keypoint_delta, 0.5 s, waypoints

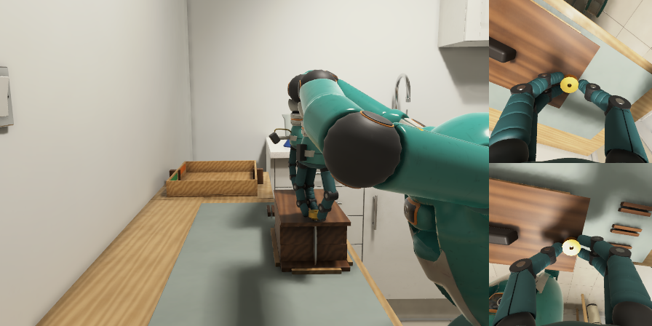R 141 235 1068, -1 100 1, -19 -1 98, 21, tips 0 -20 145, 12 19 146, -12 18 146. L 136 235 815, 0 100 0, 42 0 -91, 20, tips 0 19 146, 12 -18 147, -12 -18 147. Base. Camera 1197, 0 17 99, 100 2 0

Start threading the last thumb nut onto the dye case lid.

R499498502537500525463500474t500497500i500502500m500503500 L500500501529500533468500468t500504500i500496500m500496500
